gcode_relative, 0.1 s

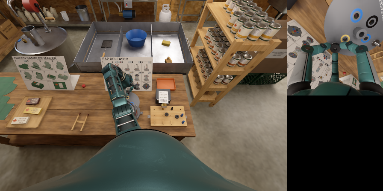R 577 131 205, -1 0 -100, -41 91 0, 27, tips 0 -23 151, 20 12 152, -17 10 151. Base. Head 1 57. Camera 100 2 900, 54 1 -84, 3 -100 0

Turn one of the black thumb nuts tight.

G91 G1 X-0.3 Y-0.2 Z0.1 A0.0 B0.1 C11.8 S26.5
